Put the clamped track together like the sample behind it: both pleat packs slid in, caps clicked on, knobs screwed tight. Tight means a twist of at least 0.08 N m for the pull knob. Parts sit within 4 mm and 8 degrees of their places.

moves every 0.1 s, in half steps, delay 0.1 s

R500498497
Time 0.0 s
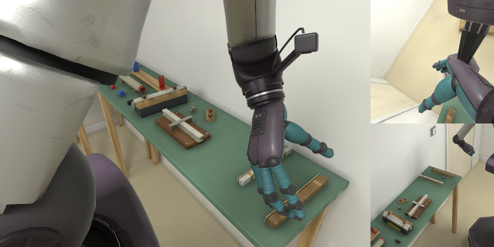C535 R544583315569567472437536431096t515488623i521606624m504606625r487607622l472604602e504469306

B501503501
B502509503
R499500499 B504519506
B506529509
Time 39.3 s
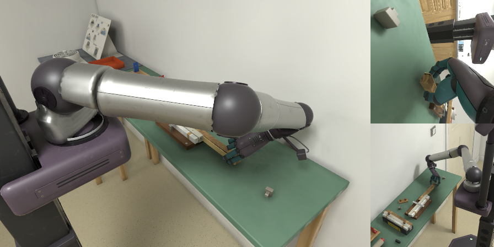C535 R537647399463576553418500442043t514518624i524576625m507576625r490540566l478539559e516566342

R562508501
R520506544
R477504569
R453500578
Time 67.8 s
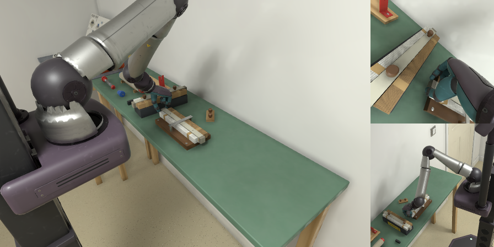C535 R468645487501600500581499559018t515524624i515570625m506545564r490542557l478541551e488528425

R564458506500444500500m500500506r501497504l501499503e540456426
R582476499500434500500t500501500i500499500m500499505r500498504l500501504
R577488493500438500500t500501500m500499504r500498504l501499504
R551494493501458501500m500499503r500500502l501499504
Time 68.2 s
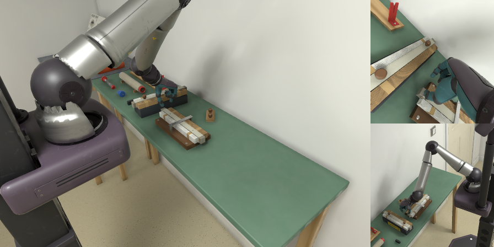C535 R477639488501600500563500578022t515521624i515573625m506544572r490540563l478540556e494521414

Rr500500502
hold
Rr500500502
hold
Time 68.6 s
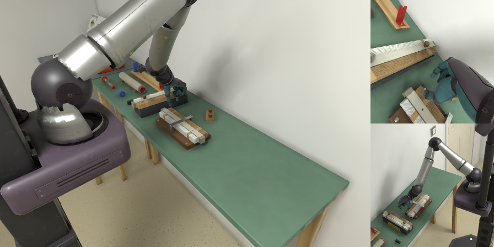C535 R482639488500600500552500586021t515521624i515572625m506543574r490540565l479539559e496521410

hold
Rt500499500i500502500m500500501
Rt500492502i501510502m499501510
Rt500480502i502521502m498515535
Rt500473499i506527499m497543547
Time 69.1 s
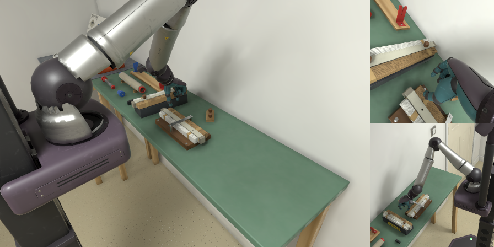C535 R482639488500600500552500586037t515512626i516584627m506544588r490540566l479539560e496521410

Rt500476497i507522497m499557538
Rt500485497i506512497m502542516
Rm503524501
Rm502511499
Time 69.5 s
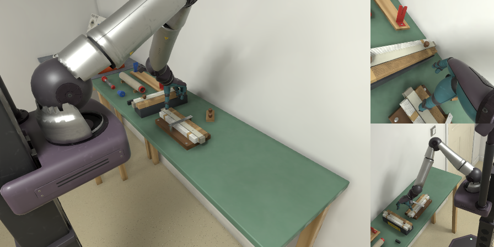C535 R482639488500600500552500586096t515488623i523605624m506600626r490540566l479539560e496521410

hold
R511500497500490500500t500511501i500485501m500488500
R534500495500472500500i500484501m500488500
R565502496500448500500t500514501i500487501m500489500
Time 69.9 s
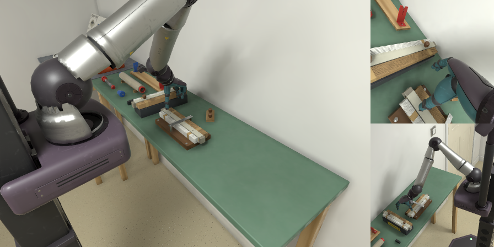C535 R483639488500600500547500588082t515497624i523593625m506596625r490540566l479539560e497520409

R593504493500428500500t500512500i500488500m500488500
R612506492500414500500t500512500i500488500m500488500
R622506491501406499500t500512500i500490500m500488500
R623504490503404500500t500511500m500488500
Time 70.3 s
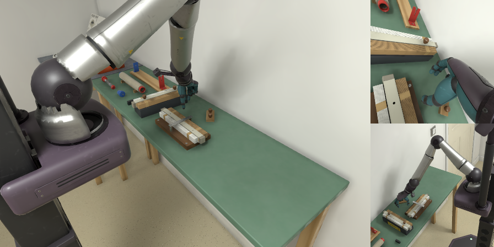C535 R499640488500600500507500600054t515511625i523579626m506582625r490540566l479539560e498519406

R622504488500404500500t500509500i500495500m500495500
R609504487499412501500t500502500i500496500m500495500
R592504486499426501500t500503500e521568524
R564504489499448501500i500498499m500497499r500501500e517558520
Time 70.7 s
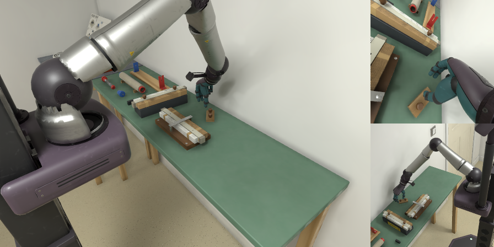C535 R517641487500600501459500591041t515518625i523574626m506574625r490540566l479539560e501527409

R536500491500470500500t500511498i500494499m500494498r500501498l500501498
Rt500501500i501500500m500499500r500501500l500501500
Ri500501501m500501501l500500501
Rr500500501
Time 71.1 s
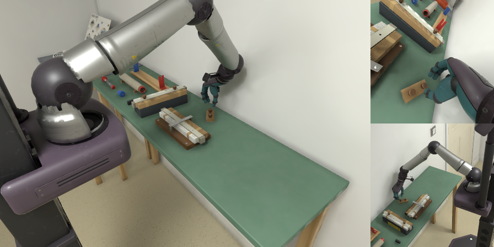C535 R522641486500600500447500585035t515522624i524572625m506572625r490541566l479539559e502531410

Ri500501500
hold
hold
hold
R497498500
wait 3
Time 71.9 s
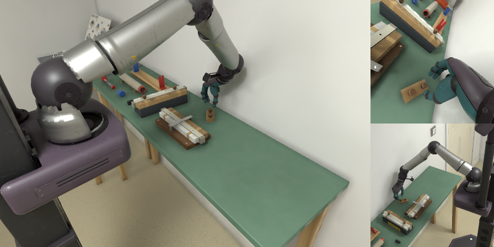C535 R521641486500600500447500585037t515521625i524573625m506573625r490541566l479539560e502531410

hold
R500518497t500505499i500498499m500498499
R500538497t501516497i499492499m500493498r500500498l500500498
R499550496t500506499i500498500m500497499r500499500l500500499
R500548497t501516496i499492499m499492498r500500498l500500498
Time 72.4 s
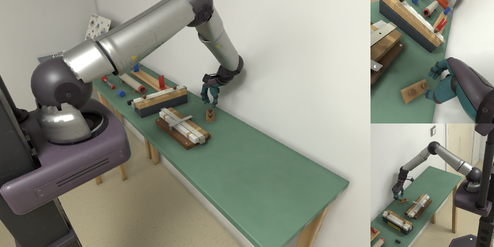C535 R521645486500600500447500585024t516530623i523569625m506569624r490541565l479539559e503535411

R500532497t500498501i500500501m500500501r500500501l500500501
Rt501508498i499495499m500496499r500501498l500500499
Rt499489503i501503501m500503502r500500501l500500501
Rt499491502m500502501
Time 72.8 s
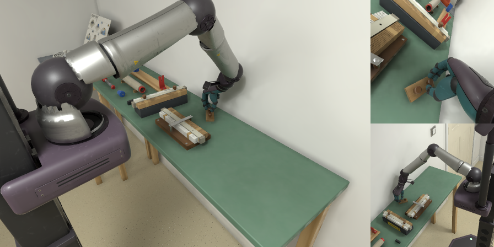C535 R522650486500600500447500585015t516535622i523565625m506565624r490541564l478539558e504538411

Ri501503501
hold
Rt500506500i500494500m500496500
Rt500506500
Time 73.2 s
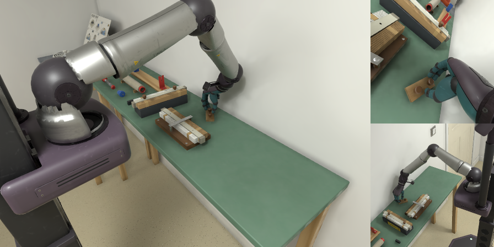C535 R522650486500600500447500585027t515525624i524568626m506568625r490540566l478539559e504538411

Rt500506500i500494500m500495500
Rt500505500i500494500m500495500
Rt500504500i500494500m500495500
Rt500504500i500493500m500495500
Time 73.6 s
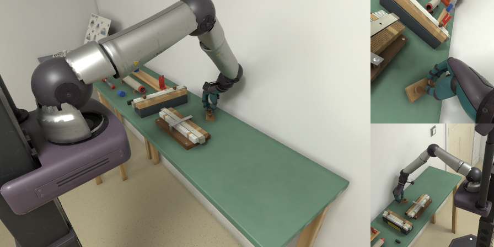C535 R521650486500600500447500585013t515533625i524560626m506562625r490540566l478539559e504538411

Rt501504499i499497499m500499499
Rt501513496i498494498m500496498r500500498l501500498
Rt502521492i498492496m500493496r500500497
Rt503522492i498489496m500491496l501501497
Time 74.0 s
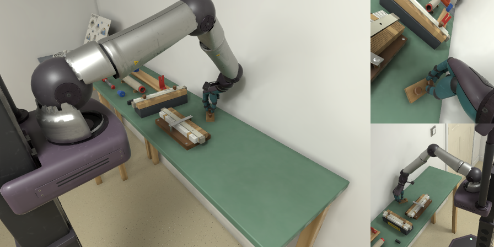C535 R521650486500600500447500585010t515534624i524559626m506561625r490540565l479539558e504538411

R497484497500498500500t503521492i498488495m499489495r500500497
R497456497r500500497l501500498
R478438491500478500500r500500497l500500498
R445438483500444500500r500500497l500500498
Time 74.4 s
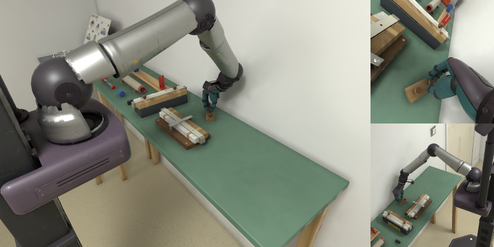C535 R521647486500600500446500584008t515535624i525557625m506560625r490540561l479540555e503534410

R414452474500412500500
R392466468500390500500r500501497l500501498
R383474465499380501500e465494545
R379478464499374501500
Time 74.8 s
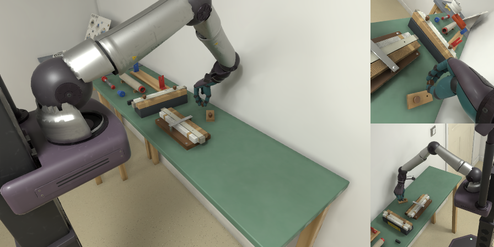C535 R508640483500600501415500552008t515535624i525557625m505560625r491541558l479540553e500531413

R379478464499372501500i497489496r499501499l500501498
R378478462499374501500
R386482465499382501500
R399486470497396500500r500501499
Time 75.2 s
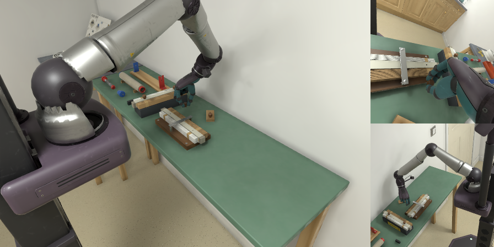C535 R489636477500600501401500486008t515535624i524558625m505560625r490542557l478542551e492528421

R423502474497420500500
R451520483499448501500
R475528491
R490522496
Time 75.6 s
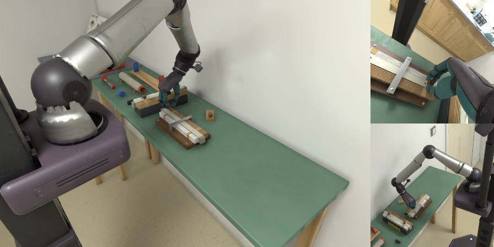C535 R478637474500600500416500446008t515535624i524558625m505560625r490542556l478542551e486529427

hold
hold
hold
R503500497499500501500
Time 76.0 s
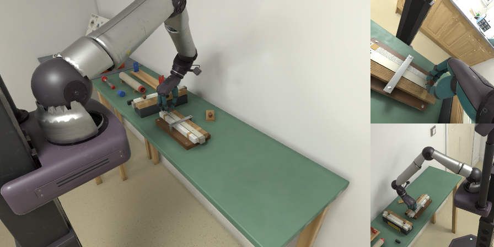C535 R477639473499600500417499444008t515535624i524558625m505560625r490542556l478542551e486530427

R506500497497500503500
hold
R504500496
R502502496
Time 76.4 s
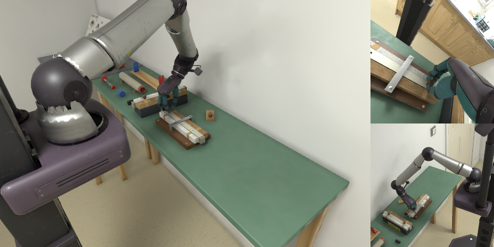C535 R478640473498600498417498444008t515535624i524558625m505560625r490542556l478542551e487531428

R502504496
R500506497
R500506497
hold
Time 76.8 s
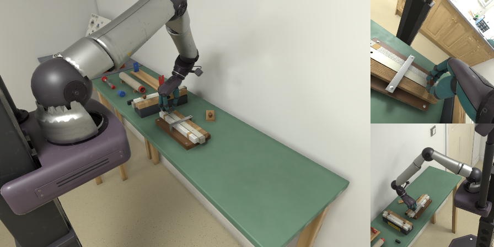C535 R478641473498600498417497444008t515535624i524558625m505560625r490542556l478542551e487532428

R500502497
hold
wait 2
R499500496500544500500
R500500494500588500500t503519493m500490496r500501500e532470453
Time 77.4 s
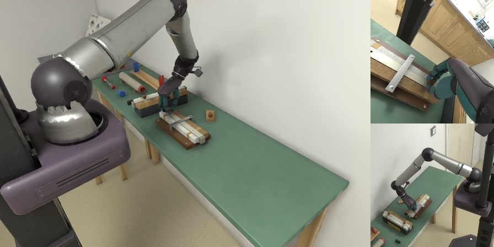C535 R478641473498600498415498447008t515535624i524558625m505560625r490542556l478542551e487532427

R499500493501626501500t503518493i497490496
R499500493501640501500m500491496
R499498493501646501500t503517494
R497498494500648500500i498490497e529442411
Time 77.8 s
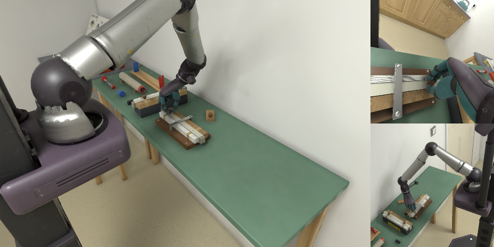C535 R478641473498600500401498515008t514535624i523558625m505560625r490543556l478542551e494524415

R497498494500648500500
R496500496500646500500
R497500494500640500500
R497502494500632500500
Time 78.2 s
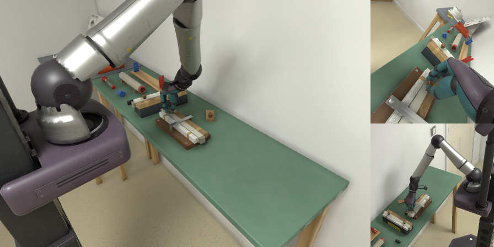C535 R477641473499600502442497582009t514534624i524557626m505559625r490543556l478542551e499518401

R497502491499626499500i498492497m500493497e589588387
R496500493500626500500e580610415
R496500496500632500500e560618462
R496498498503638500500t504515495i498490496m500490496
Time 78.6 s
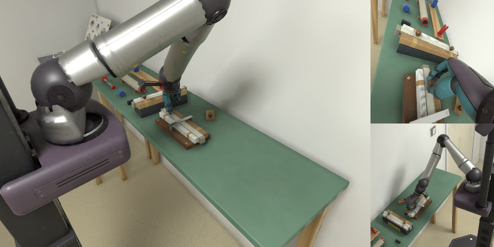C535 R477641473500600501509499600008t513536624i524558626m505561625r490543556l478542551e511531388

R497498500501644499500e511600564
R497500500501646499500
R497500500500646497500e471578620
R497500500500646497500
